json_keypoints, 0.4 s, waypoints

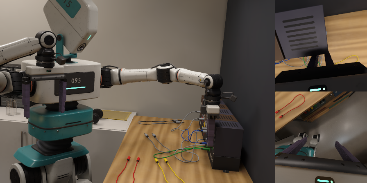R 279 -220 244, 0 0 -100, 0 -100 0, 128. L 616 362 110, 4 3 -100, 64 -77 0, 23. Base. Camera 1340 -817 552, -69 70 -18, 70 71 6
{"right": {"points": [279.4, -220.4, 364.1, 279.5, -146.4, 244.1, 279.5, -294.4, 244.1]}, "left": {"points": [611.6, 358.0, 229.8, 629.8, 345.4, 110.0, 602.7, 378.2, 110.0]}, "base": [0.0, 0.0, 0.000]}

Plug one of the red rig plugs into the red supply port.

{"right": {"points": [279.4, -220.4, 364.0, 279.5, -146.3, 244.0, 279.5, -294.3, 244.0]}, "left": {"points": [605.0, 351.5, 238.6, 623.3, 339.2, 118.7, 596.0, 372.0, 118.8]}, "base": [-0.1, 0.0, 0.000]}
